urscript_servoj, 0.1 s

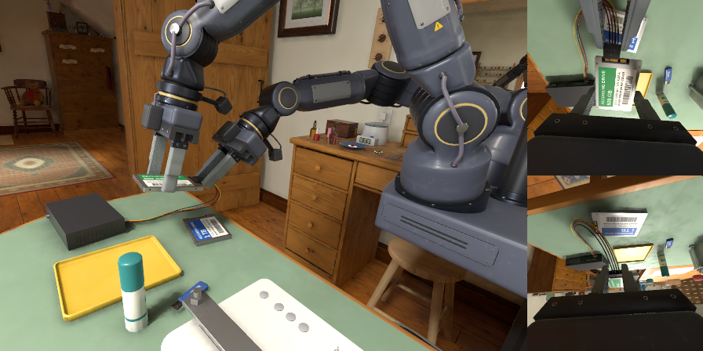R joints -50 98 48 35 -50 34 -16, 329 506 105, 1 74 -67, -100 0 -1, 23. L joints 37 21 -17 94 -22 41 52, 318 592 126, 0 25 -97, -100 0 0, 69. Torso joints 505. Camera -132 727 294, 74 -58 -33, -60 -80 7
servoj([-0.8711, 1.7104, 0.8364, 0.6141, -0.8795, 0.5902, -0.2810]) # right
rq_move(202) # right
servoj([0.6427, 0.3591, -0.3020, 1.6445, -0.3793, 0.7102, 0.9012]) # left
rq_move(95) # left
set_torso([0.505])

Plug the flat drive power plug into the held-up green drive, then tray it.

servoj([-0.8876, 1.7316, 0.8553, 0.5696, -0.8706, 0.5859, -0.3060]) # right
rq_move(254) # right
servoj([0.6474, 0.3600, -0.2866, 1.6480, -0.3602, 0.7328, 0.8759]) # left
rq_move(117) # left
